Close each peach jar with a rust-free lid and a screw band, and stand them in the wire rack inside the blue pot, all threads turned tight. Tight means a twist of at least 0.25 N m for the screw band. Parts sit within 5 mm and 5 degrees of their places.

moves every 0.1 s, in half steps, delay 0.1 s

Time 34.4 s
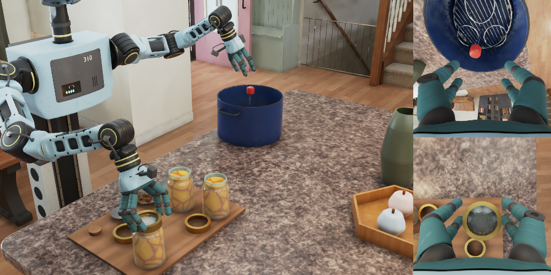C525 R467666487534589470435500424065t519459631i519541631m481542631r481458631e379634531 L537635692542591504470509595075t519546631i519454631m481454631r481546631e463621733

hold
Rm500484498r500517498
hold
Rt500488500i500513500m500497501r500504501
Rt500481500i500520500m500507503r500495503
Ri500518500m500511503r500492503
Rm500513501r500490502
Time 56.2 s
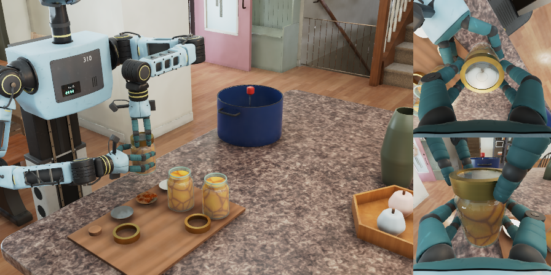C525 R449675588567516572573500432072t519455631i519543631m481543631r481455631e336671559 L449660589500600499481501598057t520536631i519463631m481463631r481537631e488606655

Rt500495500i500505500m500505500r500496500 Li501537488m501536489r501463489
Rt500491500i500511500m500512500r500492500 Li501537488m501537489r501463489
Ri500509500m500509500r500492500 Li501537488m501537489r501463489
Rt500496500 Li501537489m501537489r501463489
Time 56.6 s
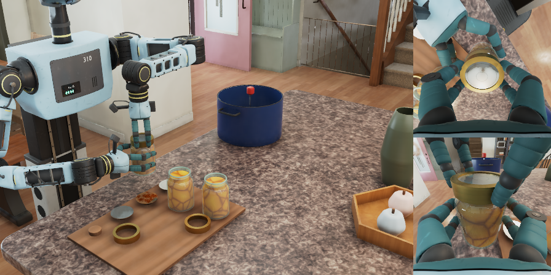C525 R449674587566516574574500433086t518448631i519550632m481550632r481448631e337671558 L449660589500600500483500599057t520537631i519463631m481463631r481537631e488606655

R494498500r500499500 L499490503i501537489m501537489r501463489
R480492486500504500500t500501500 L499470503499494498500i502537488m502537489r502463489
R463486465499506503500 L501446504499484498500i502537488m502537489r502463489
R448480439498510516500 L508420510500452500500i502537488m502537488r502463488
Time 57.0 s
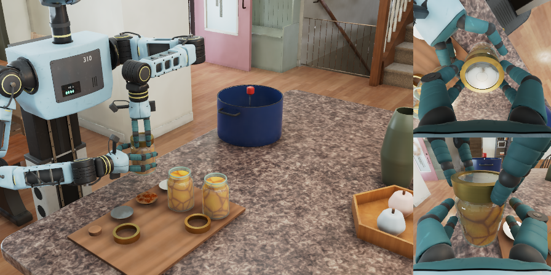C525 R447674586566516573574500433092t518446631i519554631m481554632r481445631e334670558 L450658589500600500482500598057t520537631i519463631m481463631r481537631e488605655

R446480420494514530500 L517404517500418500500i502537488m502537488r502463488
R460488419492520546500 L525394525500390500500i502537488m502537488r502463488
R479498429492524557500 L530396527500376500500i502537488m502536489r502463489e501444536
R496506439492530561500 L533400530500372500500i502537488m502536489r502463489e499446537
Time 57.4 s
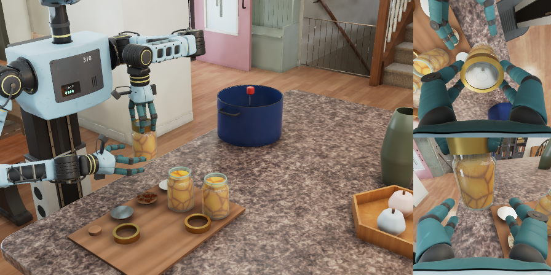C525 R440672573568530567567510426092t518446631i519554631m481554632r481445631e327663548 L452644591500600500440500580057t520537631i519463631m481463631r481537631e488597659

R502510444490536562500 L536406531500370500500i502537488m502537488r502463488e498448539
R502510444488540558500 L545420538500370500500i502537488m502537488r502463488e500458549
R502510444488544556500 L556434549500368500500i502537488m502537488r502463488e502468561
R502510444486548553500 L572456564502368499500t498477495i502537488m502536488r502463488e505480580
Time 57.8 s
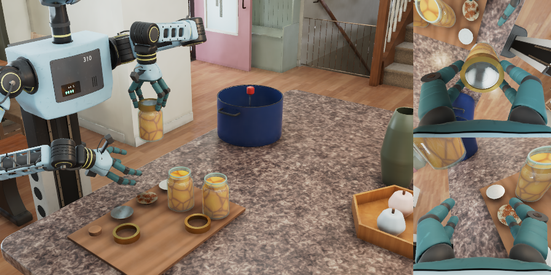C525 R440674563565557551545525414092t518446631i519554631m481554632r481445631e329656540 L459630596500600500402500519057t520537631i519463631m481463631r481537631e488590667

R502510445483552551500 L587472576502368499500i502537488m502537488r502463488e506492592
R504510445482556548500 L598486586502370499500i502537488m502537488r502463488e505504601
R504510445481558544500 L604492591502370499500i502537489m502537489r502463489e500510605
R504510443480562538500 L606496592502370499500i502537489m502537489r502464489e495516598
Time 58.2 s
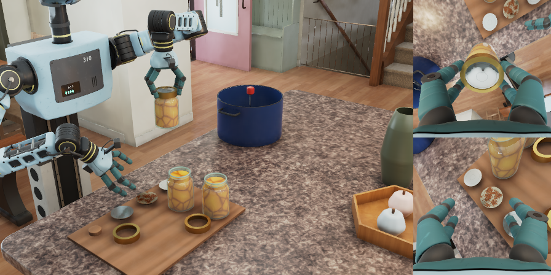C525 R440677553557578527511526404092t518446631i519554631m481554632r481445631e336653535 L473626608499600500415499447058t519537631i519463631m481463631r481537631e489590683

R502512444478562532500 L606496592502370499500i502537489m502537489r502463489e490518592
R502512445477564528500 L606496590502368499500i502537488m502537488r502463488e488520584
R501512446475562525500 L606496590501368497500i502537488m502537488r502463488e486518574
R502510454478554519500 L606496592501368497500i502537488m502537488r502464488e483516567
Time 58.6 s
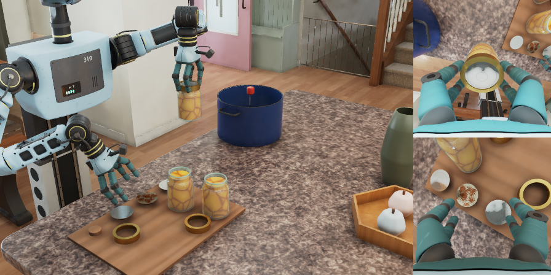C525 R441679543546589499473512404092t518446631i519554631m481554631r481445631e345654534 L491626623499600499474499404058t519537631i519463631m481463631r481537631e487593698

R500508466481542512500 L606496592502370499500i502537489m502537489r502464489
R498506479488526507500 L606496592502370499500i503537489m503537489r503464489
R496502491493514503500 L606496590504370499500i503537489m503537489r503464489
L606496590504368499500i503537488m503537488r503464488
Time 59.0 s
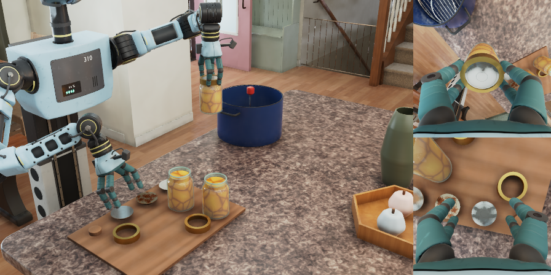C525 R442680537537591480452501412092t518446631i519554631m481554631r481445631e349654535 L509626638499600499546500411058t519537631i519463631m481463631r481537631e484596707

L606496590504368499500i503537488m503537488r503464488
L606496590503368497500i503537489m503537489r503464489
L606496590503370497500i503537489m503537489r503464489
L606496590503370497500i503537489m503537489r503464489e502494493
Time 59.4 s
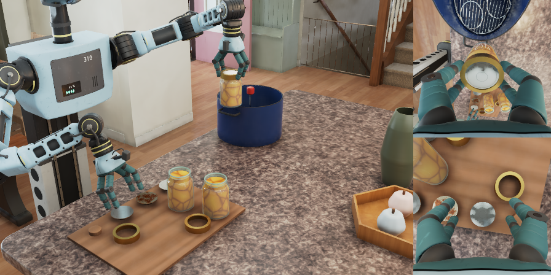C525 R442681537536591479450500413092t518446631i519554631m481554631r481445631e350654535 L527626653499600500594501467058t519537631i519463631m481463631r481537631e483598710

L606496590503370497500i503537488m503537488r503464488e504486483
L605496588503370497500i503537488m503537488r503464488
L599494584503376497500i503537488m503537488r503464488
L584494573503394497500i503537489m503537489r503464489
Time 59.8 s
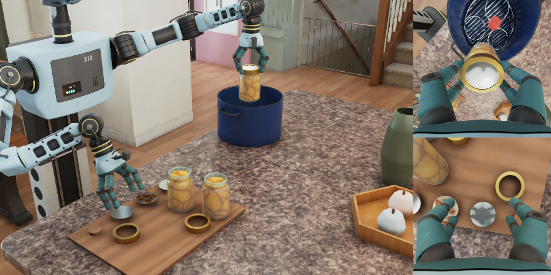C525 R442681537536591479450500413092t518446631i519554631m481554631r481445631e350654535 L545627668499600499592501539058t519537631i519463631m481463631r481537631e485596707

L565494556503416497500i503537489m503537489r503464489
L539494534503448497500i503537489m503537489r503464489
Li503537488m503537488r503464488
Li503537488m503537488r503464488
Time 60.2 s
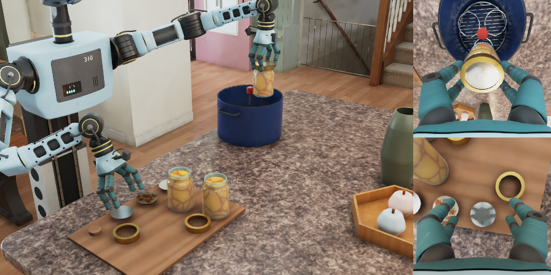C525 R442681537536591479450500413092t518446631i519554631m481554631r481445631e349654535 L556627677499600500566501575058t519537631i519463631m481463631r481537631e487594701

L496492500502498499500i503537489m503537489r503464489
Li503537489m503537489r503464489
Li503537488m503537488r503464489
Li503537488m503537488r503464489
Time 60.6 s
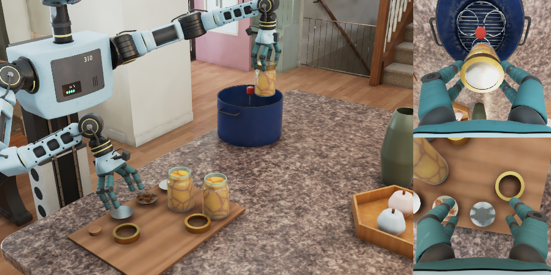C525 R441681537536591479450500413092t518446631i519554631m481554631r481445631e350654535 L556627677499600501564500577058t519537631i519463631m481463631r481537631e487594700

Li503537488m503537488r503464488
Li503537488m503537488r503464488
Li503537489m503537489r503464489
Li503537488m503537489r503464489
Li503537488m503537489r503464489
Li503537488m503537488r503464488
L493492498i503537488m503537488r503464488
R495500498 L490492497i503537488m503537488r503464488
R494500496 L490492495i503537488m503537489r503464489
Li503537488m503537489r503464489
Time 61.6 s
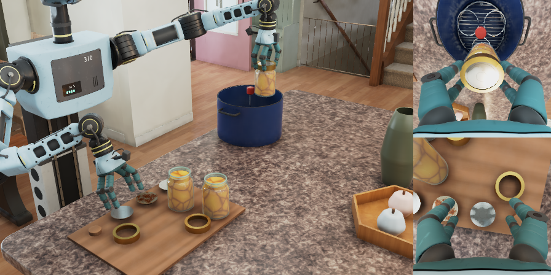C525 R441681537536591479450500413092t518446631i519554631m481554631r481445631e349654535 L556627677499600501564500577058t519537631i519463631m481463631r481537631e487594701

Li503537488m503537489r503464489
Li503537488m503537488r503464488
Li503537488m503537488r503464488
Li503537488m503537489r503464489
R496502500t500507500i500494500m500494500r500506500 L494498500i503537488m503537489r503464489
R496514500t500503500i500496500m500497500r500504500 L493516498t499478496i503537488m503537489r503464489
R496526500t500511501i500483501m500483501r500517501 L493542498499500498500i503537488m503537488r503464489
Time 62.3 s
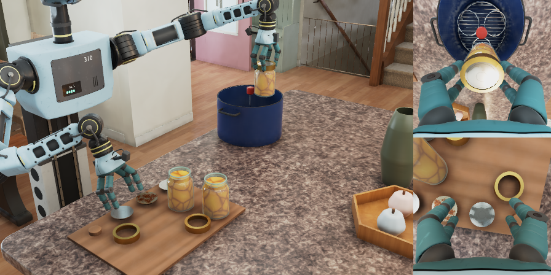C525 R441681536536591479450500413087t518449631i519552631m481552632r481448631e349654535 L556627676499600501564500577058t519537631i519463631m481463631r481537631e487595701

R496536500501498502500t500505500i500496500m500496500r500504500 L493576498i503537488m503537488r503464489
R498540501i500497499m500497499r500503499 L496602500i503537488m503537488r503464488
R498540501t500503499i500495499m500496499r500505499 L496618500i503537488m503537488r503464488
R498538501t500513499i500479498m500480498r500521498 L495620498i503537488m503537488r503464488
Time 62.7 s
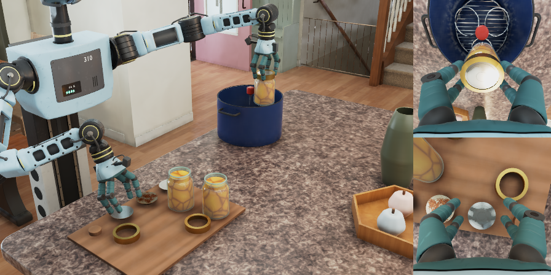C525 R441687536535591480451500413074t518455631i519545631m481545632r481455631e348656536 L556641676500600501564499577058t519537631i519463631m481463631r481537631e486601706

Rt500505500i500493500m500493500r500507500 L493608498i503537488m503537488r503464489
R496512500t500497500i500504500m500504500r500496500 L493590498i503537488m503537488r503464488
Ri500511500 L494576500i503537488m503537488r503464488
L494566500i503537488m503537488r503464488
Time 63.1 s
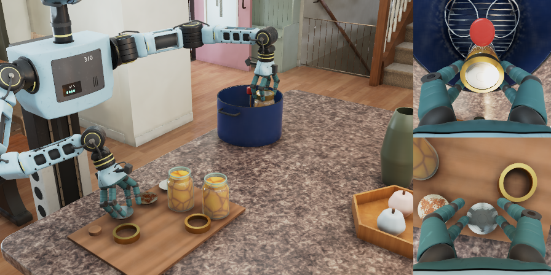C525 R442691536535591480451500413062t518459631i519538631m481538631r481462631e347657537 L556659676500600501564500577058t519537631i519463631m481463631r481537631e486606708

L494552500i503537488m503537488r503464488
L496536500i503537488m503537488r503464488
L496518500i503537488m503537488r503464488
Li503537488m503537488r503464488
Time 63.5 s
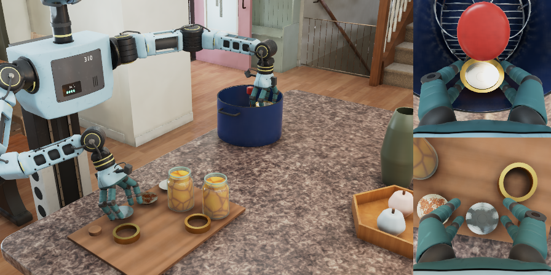C525 R442691536535591480451499413071t518456631i519543631m481544631r481457631e347657537 L556669676500600500564500577058t519537631i519463631m481463631r481537631e486608708

L496496500499500498500i503537488m503536488r503463488
Li503537488m503536488r503463488
Li503537489m503536489r503463489
L496496500i503537489m503536489r503463489
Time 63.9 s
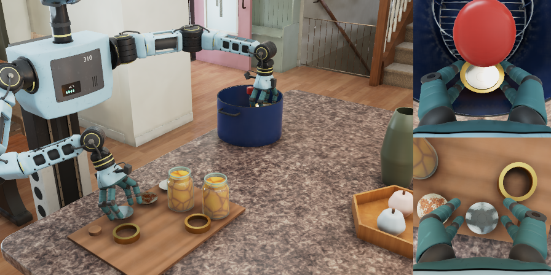C525 R441691536535591480451500413071t518456631i519543631m481544631r481457631e347657537 L556669676500600500564500577058t519537631i519463631m481463631r481537631e486608708

Li503537489m504536489r504463489
L496494500i504537488m504536488r504463488
Li504537488m504536488r504463488
Li504537488m504536488r504463488
Li504537489m504536489r504463489
Li504537489m504536489r504463489
Li504537488m504536488r504463488
L496494500i504537488m504536488r504463488
Li504537488m504536488r504463488
Rt500503500i500497500m500498500r500502500 L496498500t499479496i503533490m503533490r503467490
Rt500512500i500488500m500489500r500512500 Lt499491499i502516498m502516498r502484498
Rt500512500i500488500 Lt500501500i500499500m500499500r500501500
Rt500512500i500488500m500489500r500512500 Lt500503500i500497500m500497500r500503500
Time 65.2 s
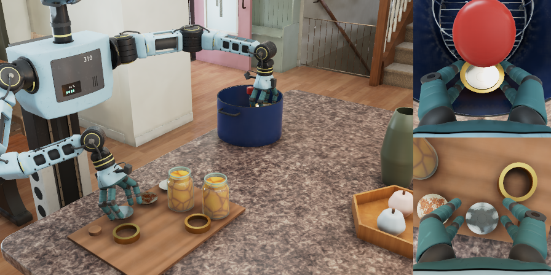C525 R441691536535591480451500413060t518462631i519538631m481539631r481461631e347657537 L556669676500600500564500577059t519538631i519463631m481463631r481538631e485608708

Rt500502500i500497500m500497500r500503500 Lt500504500i500495500m500495500r500504500
Rt500509499i500487498m500486498r500514498 Lt500506500i500493500m500493500r500506500
Rt500517495i500474492m500473492r500526492 Lt500506500r500506500
Rt500524493i500465487m500464487r500535487 Lt500503500i500497500m500497500r500503500
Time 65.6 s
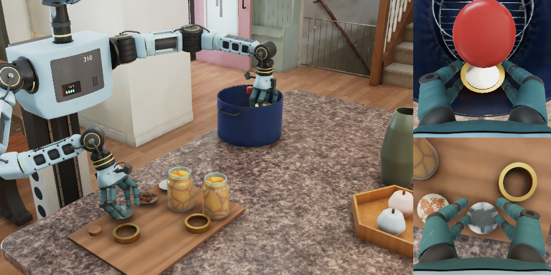C525 R441691536535591480451500413039t518472631i519527631m481531631r481470631e348657537 L556669676501600500564500577070t519543631i519457631m481457631r481543631e485608708

Rt500497501i500505501m500497500r500502500
R498486501i500517505 L498484501t500499500
R499464503m500496500r500503500 L497466499
R510436515502496499500m500495500 L497434499
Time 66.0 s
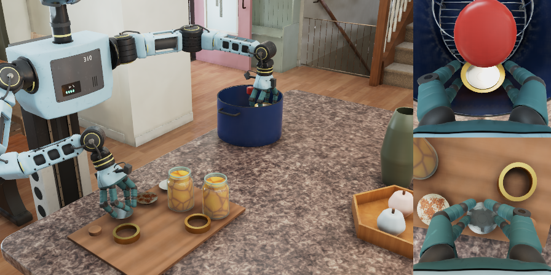C525 R441691536535591480451500413022t518478630i519516628m481531631r481470631e348657537 L556669676501600500564500577073t519545631i519456631m481456631r481545631e485608708

R525414536502492499500r500504500 L496406500
R539404556500488500500t500499500m500495499r500505499 L494384502499496498500
R548402569500484500500m500495499r500506499 L490376506501490497500
R553404576500484500500m500494499 L476392516499470487500
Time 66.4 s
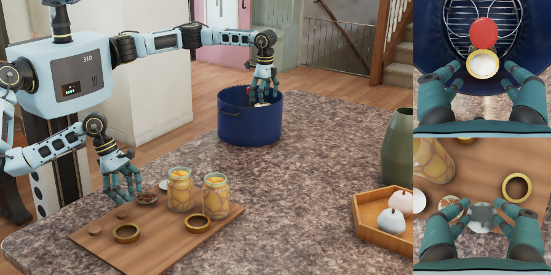C525 R445679541536591482454500411039t518473631i519528631m481530632r481469632e355655536 L556656676501600500564500577073t519545631i519456631m481456631r481545631e485605708

R556406577500482500500r500507499e605470511 L456416530500442477500
R570418563502482499500m500493499e604464513 L439442543495420465500
R585432542501480497500r500508499 L430458551490408459500
R588456517501480497500m500492498 L428468552483406457500
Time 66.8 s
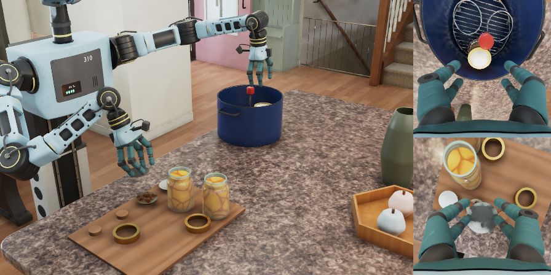C525 R455664553538591485463500407040t518472631i519528631m481530632r481469631e372651538 L551641680512599501542494591073t519545631i519456631m481456631r481545631e480604718

R578476498499482498500 L431474548480408459500
R554492490m500491498r500509498 L439478541477420464500
Rr500510498 L450482532480438469500
Rm500491498 L466488522484460481500e461530526
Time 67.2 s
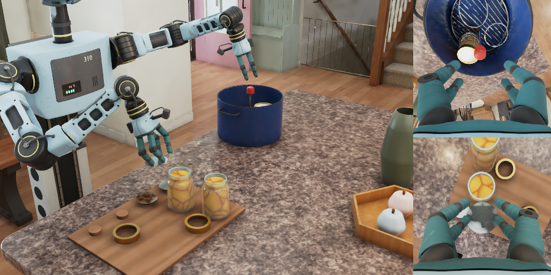C525 R469658555539592489473500404040t518472631i519528631m481530631r481469632e384645541 L540636689537593504486501599073t519545631i519456631m481456631r481545631e464612734

Rm500490498r500511498 L479494512e483518511
hold
Rm500489498r500512498 L496500500
L497500499500498500500
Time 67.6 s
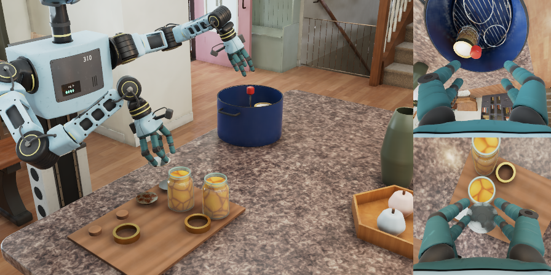C525 R470658555539591489473500404040t518472631i519528631m481530631r481469632e384645541 L537635691542591504474508596073t519545631i519456631m481456631r481545631e461615736

Rm500488498r500513497
hold
Rm500487498r500514497
Rm500487497r500514497
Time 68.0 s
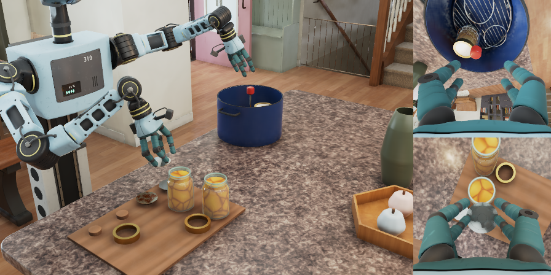C525 R470658555539591489473500404040t518472631i519528631m481531631r481470631e384645541 L537635691542591504473508596073t519545631i519456631m481456631r481545631e461615736

Rm500486497
Rr500515497
Rm500485496
Rr500516496
Rm500484496 L498498501
hold
Rm500483496r500517496
hold
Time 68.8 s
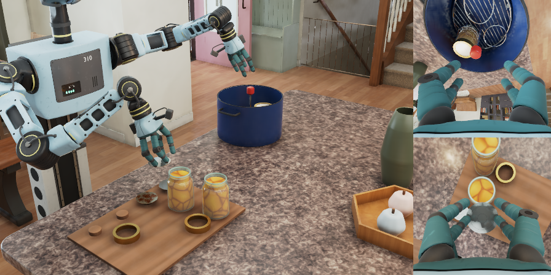C525 R470658555539591489473500404040t518472631i519528631m481531631r481470631e384645541 L537635691542591504473508596073t519545631i519456631m481456631r481545631e461615736

Rm500482496r500518496
Rr500518495
R501498497r500519495
R515498494m500481495
R531498492m500480495
R545500489r500520495
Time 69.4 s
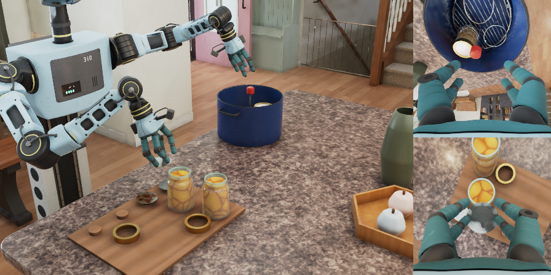C525 R472658554539591489473500404040t518472631i519528631m481531631r481470631e386645541 L537635691542591504473508596073t519545631i519456631m481456631r481545631e461615736

R551502487m500479495
R552506484r500521494
R546508486
R537512490m500478494
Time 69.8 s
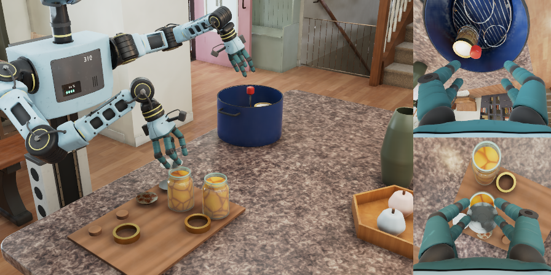C525 R481659552539592489473500404040t518472631i519528631m481531631r481470631e391641544 L537635691542591504473508596073t519545631i519456631m481456631r481545631e461615736

R525514492r500522494
R513516495m500477494
R503518497r500523494
R497516499m500476493r500523493
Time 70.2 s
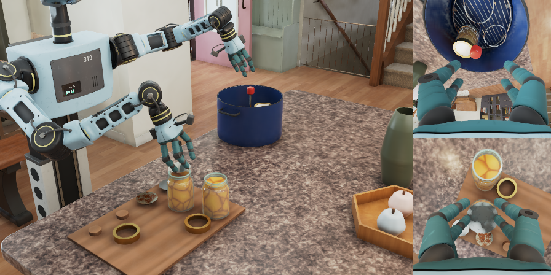C525 R485662551539591489473500404040t518472631i519528631m481531631r481470631e393641545 L537635691542591504473508596073t519545631i519456631m481456631r481545631e461615736

R496514500
Rm500475493r500524493
hold
Rm500474493r500525493
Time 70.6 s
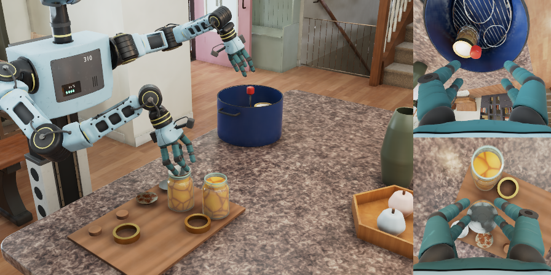C525 R484664551539591489473500404040t518472631i519528631m481531631r481470631e392642546 L537635691542591504473508596073t519545631i519456631m481456631r481545631e461615736

Rr500525492
Rm500473492
Rt500497500i500503500m500476493r500523493
Rt500485500i500515500m500488497r500511497
Rt500474500i500526500m500502501r500497501
Rm500506501r500492501
Rm500511501r500488501
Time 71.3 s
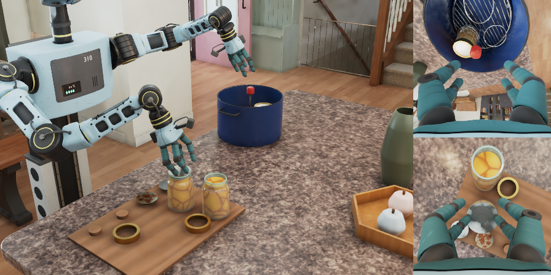C525 R484664551539591489473500404073t518454632i519544632m481531632r481469631e392642546 L537635691542591504473508596073t519545631i519456631m481456631r481545631e461615736

Rm500518500r500482500
Rt500499500m500518499r500483499
Rm500514499r500487499
Rr500492499
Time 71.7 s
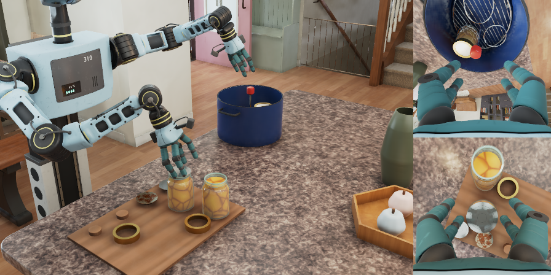C525 R484664551539591489473500404092t518446631i519554631m481548632r481452632e392642546 L537635691542591504473508596073t519545631i519456631m481456631r481545631e461615736

R494486496m500504499
R487472488502502499500
R466468468502508499500e482490477
R443478441500516500500m500501500e460500464
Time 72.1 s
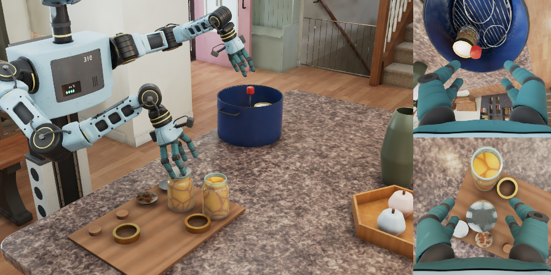C525 R484662550539591489472501404092t518446631i519554631m481553631r481446631e391641544 L537635691542591504473508596073t519545631i519456631m481456631r481545631e461615736

R422492421500522500500e440510457
R411500408500526500500
R407504405500528500500
R407504405500528500500
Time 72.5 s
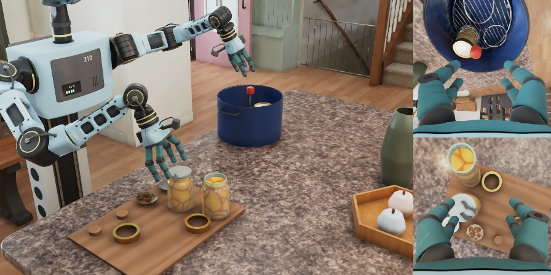C525 R474660539539591485463501407092t518446631i519554631m481554631r481446631e384643539 L537635691542591504473508596073t519545631i519456631m481456631r481545631e461615736

R407506405498528501500
R410508406498528501500
R415526413498526501500e420510475
R425552422499522498500
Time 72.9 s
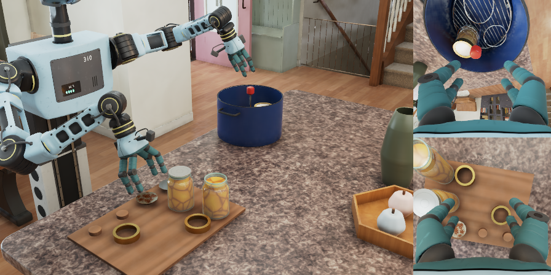C525 R457661521536591478447501415092t518446631i519554631m481554631r481446631e368646532 L537635691542591504473508596073t519545631i519456631m481456631r481545631e461615736

R443582443499516498500
R465602464
R483600485
R492586495498502501500
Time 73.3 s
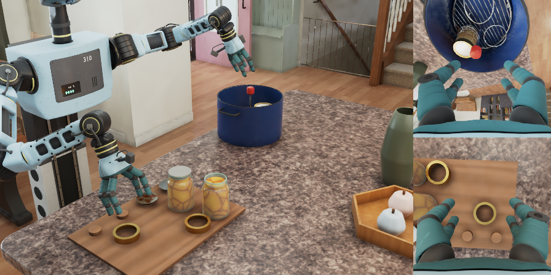C525 R449674512534591475440501420092t518446631i519554631m481554631r481446631e357650532 L537635691542591504473508596073t519545631i519456631m481456631r481545631e461615736

R496556500
R496530501
hold
hold
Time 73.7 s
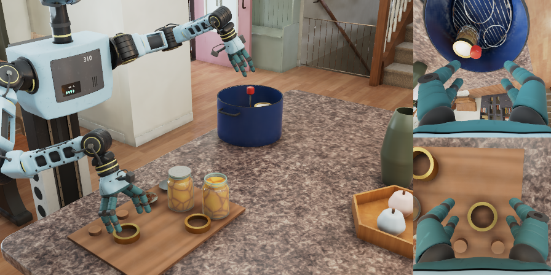C525 R449684512534591475439500420092t518446631i519554631m481554631r481446631e356653534 L537635691542591504473508596073t519545631i519456631m481456631r481545631e461615736

hold
hold
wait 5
R498510501
R497524499
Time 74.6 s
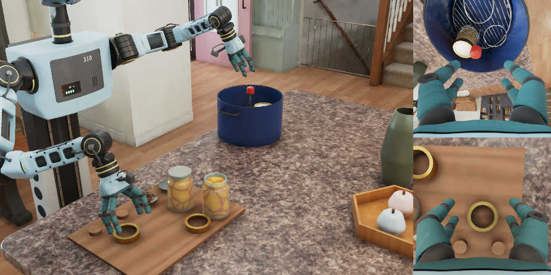C525 R449684512534590474439500420092t518446631i519554631m481554631r481446631e356653534 L537635691542591504473508596073t519545631i519456631m481456631r481545631e461615736

R497536499
R496540500
R496540500
R494536502
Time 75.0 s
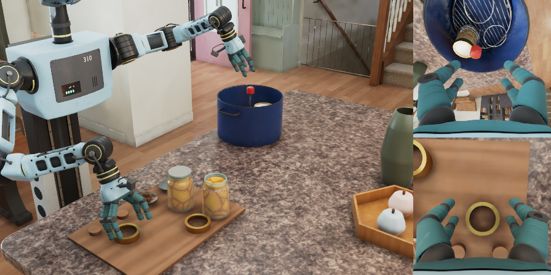C525 R449690512534591475439500420092t518446631i519554631m481554631r481446631e355654535 L537635691542591504473508596073t519545631i519456631m481456631r481545631e461615736

R496524501500502500500
hold
hold
R497502499500500500500
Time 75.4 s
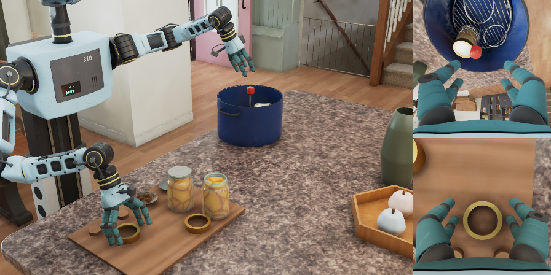C525 R449693512534591474439500421092t518446631i519554631m481554631r481446631e355655536 L537635691542591504473508596073t519545631i519456631m481456631r481545631e461615736

hold
hold
Rt500512500i500488500m500488500r500511500
hold
Rt500511500i500488500m500489500r500511500
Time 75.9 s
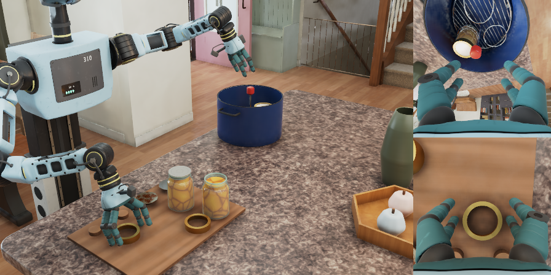C525 R449694512534591474439500421082t518451631i519550631m481550631r481450631e355655536 L537635691542591504473508596073t519545631i519456631m481456631r481545631e461615736

Rt500503500i500494500
Rt500511499i500482499m500483499r500518499
Rt500518498i500472496m500471496r500529496
R496486501m500472496e502490493
